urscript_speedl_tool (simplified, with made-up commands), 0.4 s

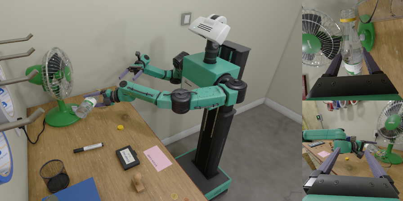R -135 508 964, -39 7 -92, -91 13 40, 80. L -340 587 849, -98 21 3, 21 98 1, 57. Camera 701, 0 57 82, 100 0 0

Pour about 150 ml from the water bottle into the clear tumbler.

right: speedl(in_tool([0.000, 0.000, 0.000, 0.00, 0.00, 0.00]), a=5)
right: rq_move(0)
left: speedl(in_tool([0.003, -0.011, -0.001, 0.00, -0.02, 0.09]), a=5)
left: rq_move(90)
